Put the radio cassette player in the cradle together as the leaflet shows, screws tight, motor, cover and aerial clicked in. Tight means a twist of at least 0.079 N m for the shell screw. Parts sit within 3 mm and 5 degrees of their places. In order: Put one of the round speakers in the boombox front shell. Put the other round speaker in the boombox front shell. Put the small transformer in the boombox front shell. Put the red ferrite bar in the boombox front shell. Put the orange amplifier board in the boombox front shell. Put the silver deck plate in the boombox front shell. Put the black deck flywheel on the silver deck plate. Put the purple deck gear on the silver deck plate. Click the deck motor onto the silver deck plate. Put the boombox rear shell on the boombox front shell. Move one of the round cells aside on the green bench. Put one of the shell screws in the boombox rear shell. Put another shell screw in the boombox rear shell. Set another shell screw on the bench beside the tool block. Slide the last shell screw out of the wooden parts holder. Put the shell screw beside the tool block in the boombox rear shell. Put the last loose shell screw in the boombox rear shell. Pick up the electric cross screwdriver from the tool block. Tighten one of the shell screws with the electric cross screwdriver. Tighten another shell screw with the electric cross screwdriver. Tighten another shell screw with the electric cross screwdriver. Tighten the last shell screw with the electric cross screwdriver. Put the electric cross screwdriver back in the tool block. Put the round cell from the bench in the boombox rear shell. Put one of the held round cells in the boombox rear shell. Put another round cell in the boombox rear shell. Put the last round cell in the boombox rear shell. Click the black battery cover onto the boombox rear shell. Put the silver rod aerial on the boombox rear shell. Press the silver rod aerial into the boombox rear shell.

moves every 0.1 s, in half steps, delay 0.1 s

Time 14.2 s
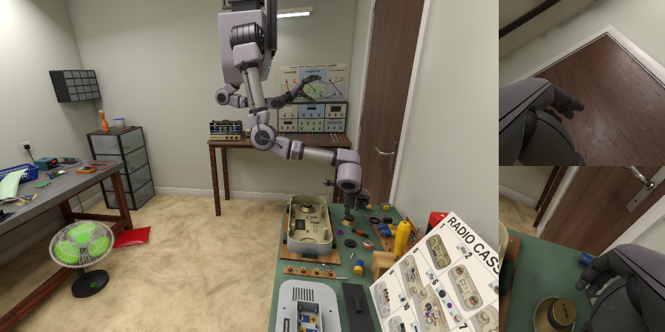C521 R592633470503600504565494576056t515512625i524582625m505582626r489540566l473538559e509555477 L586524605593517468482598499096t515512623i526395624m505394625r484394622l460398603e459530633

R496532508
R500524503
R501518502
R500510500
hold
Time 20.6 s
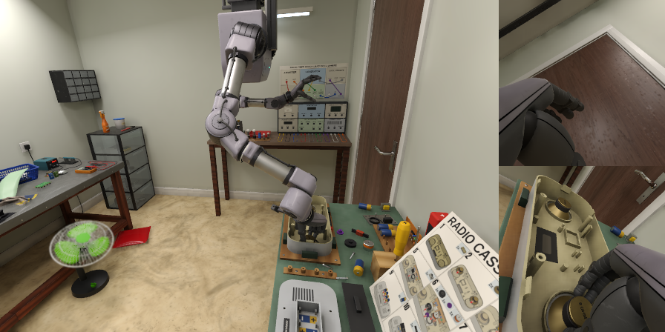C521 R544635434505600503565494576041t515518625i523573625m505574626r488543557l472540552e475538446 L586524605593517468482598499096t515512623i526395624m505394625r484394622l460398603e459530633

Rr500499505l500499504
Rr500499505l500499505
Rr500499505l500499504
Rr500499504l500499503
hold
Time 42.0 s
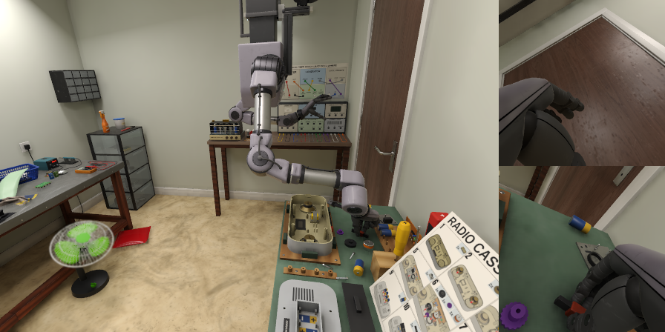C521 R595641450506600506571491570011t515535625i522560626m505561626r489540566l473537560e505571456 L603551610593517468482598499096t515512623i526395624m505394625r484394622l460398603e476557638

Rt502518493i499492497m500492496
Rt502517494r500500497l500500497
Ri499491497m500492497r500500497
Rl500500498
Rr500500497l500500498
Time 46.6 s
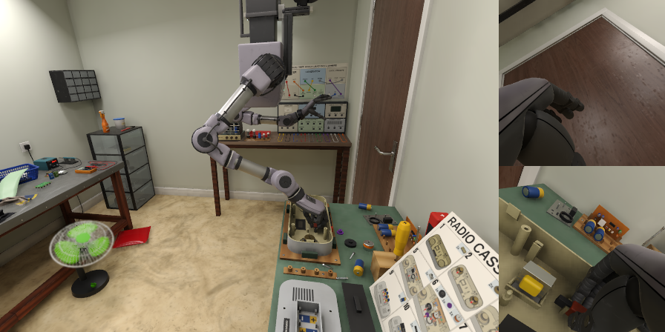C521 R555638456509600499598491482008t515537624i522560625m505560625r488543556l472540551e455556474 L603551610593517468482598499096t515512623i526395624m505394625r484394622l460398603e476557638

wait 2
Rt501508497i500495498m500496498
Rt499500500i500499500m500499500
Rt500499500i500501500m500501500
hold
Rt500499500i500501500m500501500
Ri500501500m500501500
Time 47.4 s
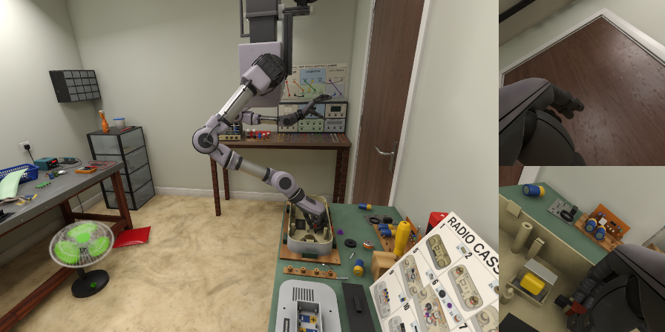C521 R555638456509600499598491482012t515535625i522561626m505561625r488543556l472540551e455556474 L603551610593517468482598499096t515512623i526395624m505394625r484394622l460398603e476557638

Rt500495500i500505500m500505500
Rt500493500i500504500r500498505l500499504
Rt500493500i500502500r500497506
R500500500t500494499r500498508l500499505
Rm500502500l500499504
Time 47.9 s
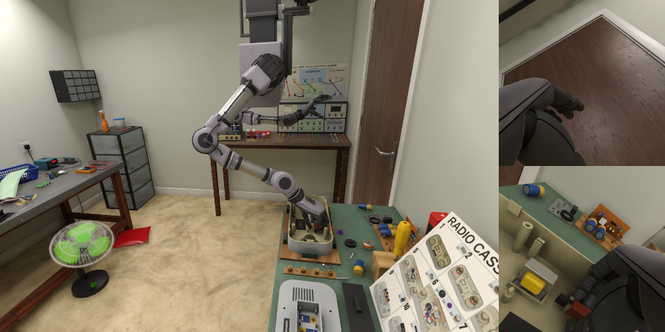C521 R554638456509600499598491482022t515528624i522565626m505565625r489540562l473539555e455556474 L603551610593517468482598499096t515512623i526395624m505394625r484394622l460398603e476557638

Rt500498500i500499500r500500504l500499504
Rt500502500
Rt500503501
Rt500502500m500499500
R502492499t500503499i500498499
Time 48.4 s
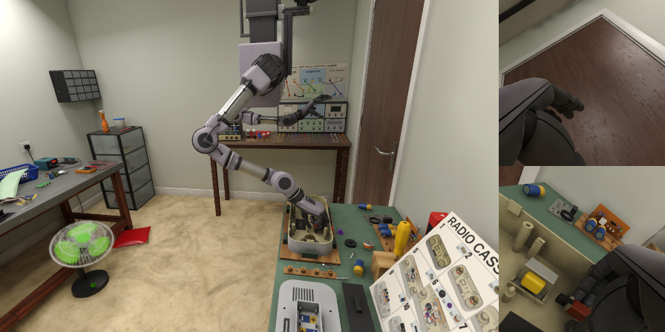C521 R554638456509600499598491482022t515528624i522564626m505566625r489540566l473538559e455556474 L603551610593517468482598499096t515512623i526395624m505394625r484394622l460398603e476557638

R502478499t501509497i500495498m500495498r500500498l500500498
R502458499t501514496i499490497m500492497r500500497
R506436498t501513497r500500497l500500498
R529430492t499494503i500503502m500502502r500500502l500500502
R563440483499500496500t499490503i500506502
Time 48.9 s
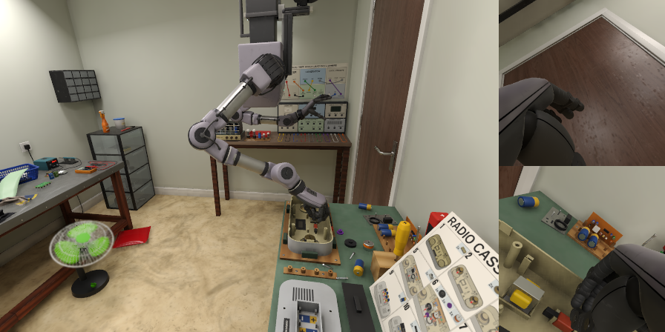C521 R557626455509600499598491482003t516540622i521556624m505559623r489540564l473538558e454548464 L603551610593517468482598499096t515512623i526395624m505394625r484394622l460398603e476557638

R592458478498500491500t500499501i500501501m500499501r500500501l500500501
R604480474497500487500t500498501i500502501m500500501r500500501l500500501
R606492472497500487500
R606496472497500487500i500502500
R606496472496500488500
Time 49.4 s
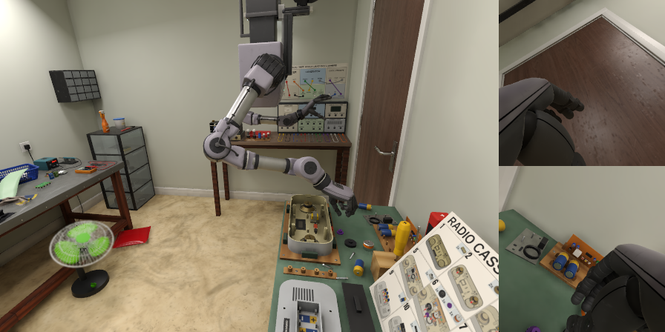C521 R583620448519598497596481482014t515533624i522561626m505561626r489540566l473538560e471563463 L603551610593517468482598499096t515512623i526395624m505394625r484394622l460398603e476557638

R608496473496502488500
R608496473497502487500
R607496471497500487500
R604496471497500487500
R601496473496500485500
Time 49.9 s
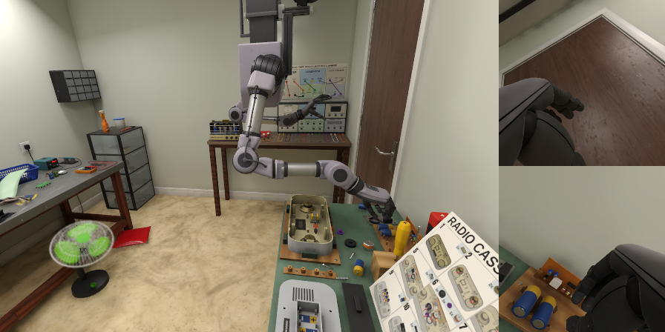C521 R612619440530595495594470482014t515533624i522561625m505561626r489540566l473538560e497576468 L603551610593517468482598499096t515512623i526395624m505394625r484394622l460398603e476557638

R591498476496500488500
R578498479497502492500
R559496484498502494500
R535496490
R516498495
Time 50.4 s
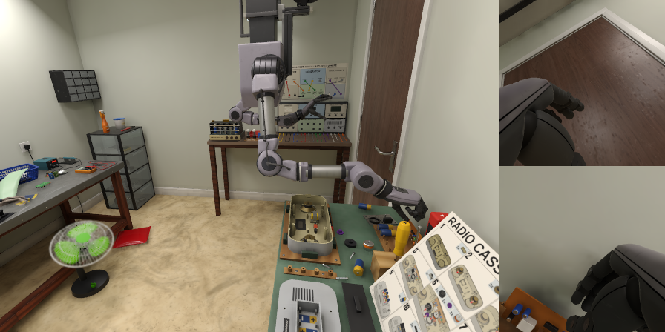C521 R630618435537593493591463483014t515533624i522561625m505561626r489540566l473538560e514579471 L603550610593516468482598499096t515512623i526395624m505394625r484394622l460398603e476557638

R506500498500500500500
hold
hold
hold
R504508505
R507518509
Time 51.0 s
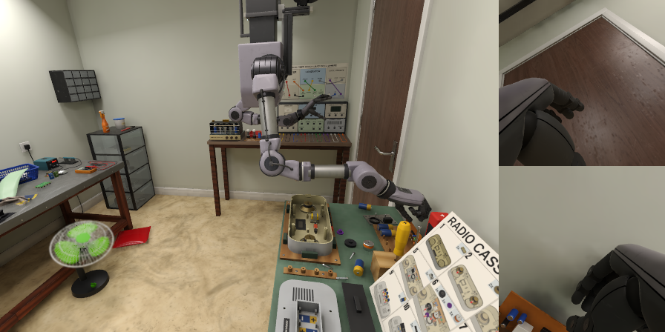C521 R632619435537593493591463483014t515533624i522561625m505561626r489540566l473538560e517579471 L603551610593517468482598499096t515512623i526395624m505394625r484394622l460398603e476557638

R511528517500498497500
R513534520499498496500
R510536515
R506534508
R501526502
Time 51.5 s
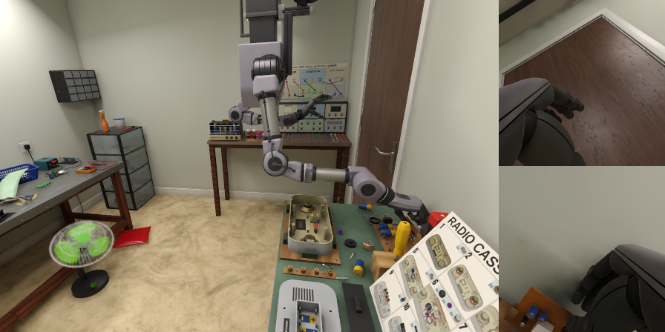C521 R634627439538592493591461484014t515533624i522561625m505561626r489540566l473538560e520581476 L603551610593517468482598499096t515512623i526395624m505394625r484394622l460398603e476557638

R500518500
R500510500
hold
hold
Rt500502500i500499500m500498500
Rt500505500i500496500m500494500
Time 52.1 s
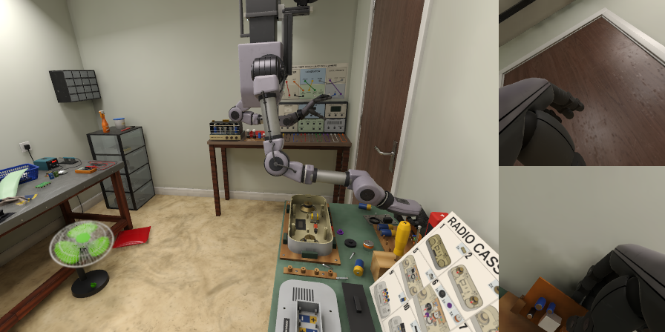C521 R635630439538592493591461484014t515533624i522561625m505561626r489540566l473538560e521581477 L603551610593517468482598499096t515512623i526395624m505394625r484394622l460398603e476557638

Rt500505500i500496500
Rt500505500i500495500m500494500
Rt500505500i500495500m500494500
Rt500505500i500495500
Rt500500499i500495500m500499499
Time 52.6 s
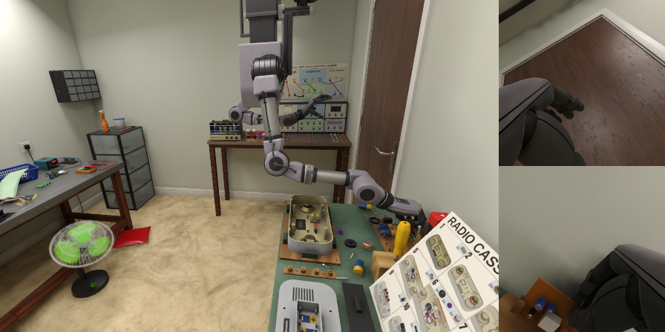C521 R635630439538592493591461484000t515539625i521555626m505554627r489540566l473538560e521581477 L603551610593517468482598499096t515512623i526395624m505394625r484394622l460398603e476557638

Rt500506498i500498499m500496498r500500499l500500499
Rt501512495i500496497m500493496r500500497l500500497
Rt502516495i500494497m500491496
Rr500500497l500500498
R500498500t502513495r500500497l500500498
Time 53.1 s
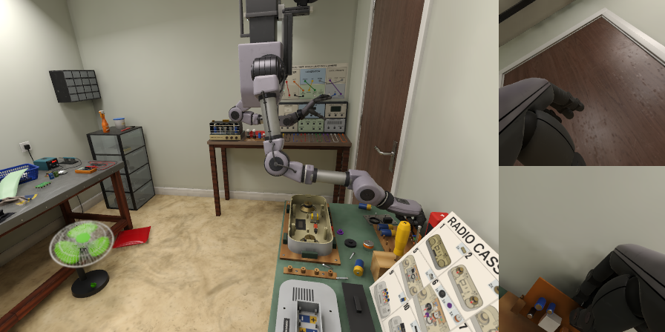C521 R634630439538592493591461484000t515541624i521554625m505553626r489540563l473538557e521581477 L603551610593517468482598499096t515512623i526395624m505394625r484394622l460398603e476557638

R500490500m500491495r500500497l500500498
R500482500r500500497l500500498
R500476500
R500474500m500492496r500501497l500501498
R500472500
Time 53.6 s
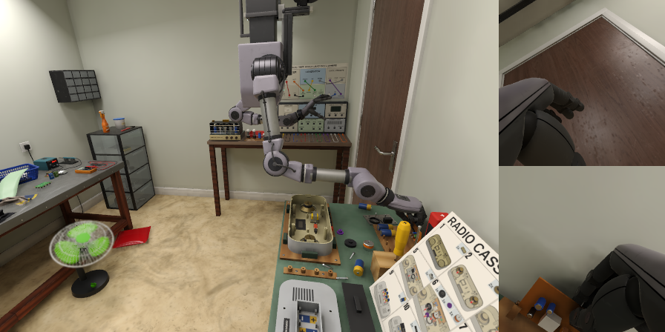C521 R634625439538592493591461484000t515541624i521554625m505553626r489540559l473538554e520581476 L603551610593517468482598499096t515512623i526395624m505394625r484394622l460398603e476557638

R496474501
R481476505501500502500r500501499l500501498
R461478508501498504500
R436474515502498506500
R417468520502498509500t501514495m500494497r500501499l500501499
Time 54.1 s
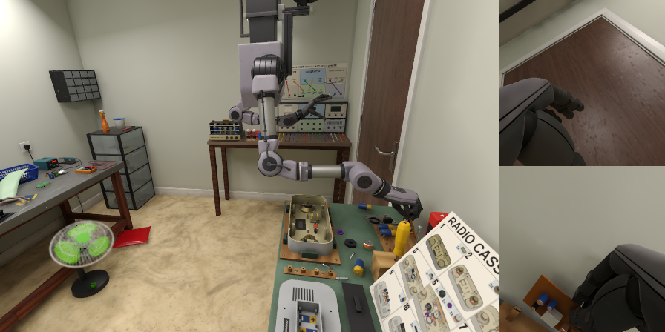C521 R626618441536593494592464484000t515541624i521554625m505552625r488542557l472540552e510580473 L603551610593516468482598499096t515512623i526395624m505394625r484394622l460398603e476557638

R408466522500496510500
R403466523502496509500
R403474526502496509500
R400482528502496512500
R398490530502496512500
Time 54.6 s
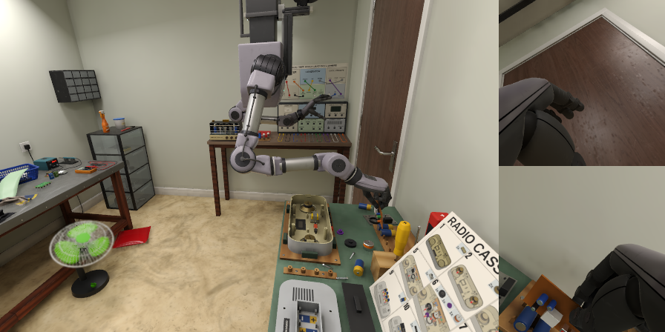C521 R601611448528596495595472486000t515541624i521554625m505552625r488543556l472541551e484571465 L603551610593517468482598499096t515512623i526395624m505394625r484394622l460398603e476557638

R400494531503496510500
R397498531503496510500
R400500531502496512500
R404502530502496512500
R412506531502496512500
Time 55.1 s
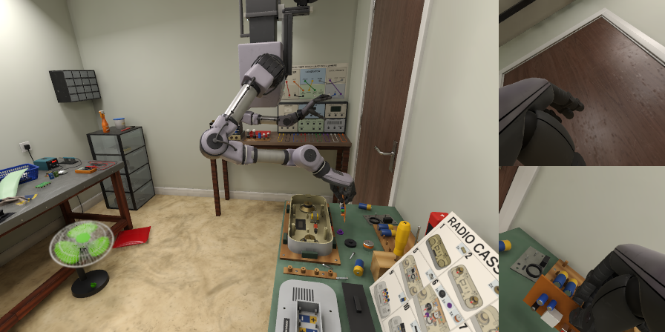C521 R574610456518598497598481489000t515541624i521554625m505552625r488543556l472541551e462550456 L603551610593517468482598499096t515512623i526395624m505394625r484394622l460398603e476557638

R434518529502496509500
R462528523502498506500
R486530514
R497522505
R500512500
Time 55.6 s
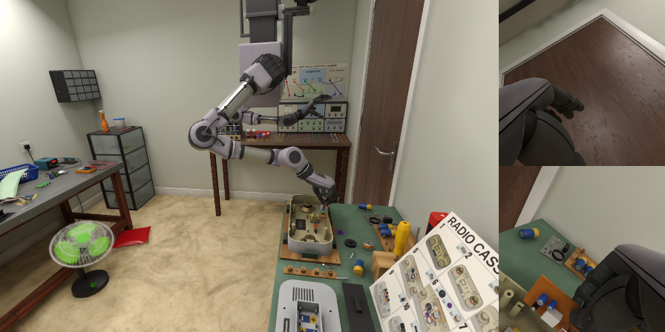C521 R564616461514599499599486490000t515541624i521554625m505552625r488543556l472541551e455549464 L603551610593517468482598499096t515512623i526395624m505394625r484394622l460398603e476557638

hold
hold
hold
R500500500503498500500
R500500497506496498500
R501502494508494497500
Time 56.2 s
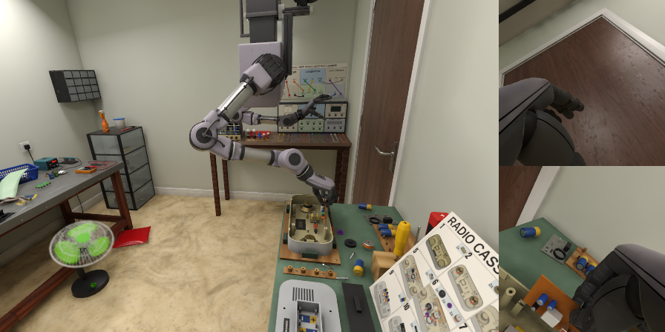C521 R564617462514599500599486491000t515541624i521554625m505552625r488543556l472541551e456548462 L603551610593517468482598499096t515512623i526395624m505394625r484394622l460398603e476557638

R501502494509494495500
R500502497508496497500
R500502497506498498500i499493497m500495497
R500504500
R501508502
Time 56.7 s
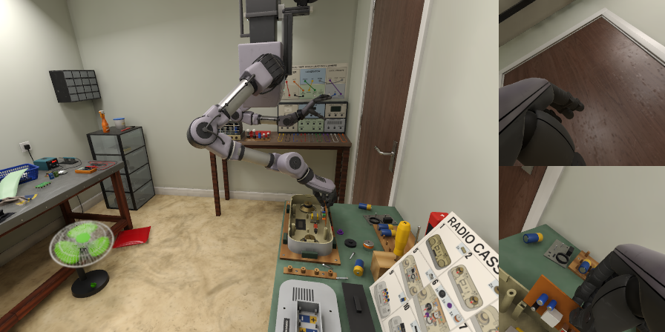C521 R564617461517598507598484494000t515541624i521554625m505552625r488543556l472541551e457544456 L603551610593517468482598499096t515512623i526395624m505394625r484394622l460398603e476557638

R501510502
R500508500
R499506496
R499504493
R499504496
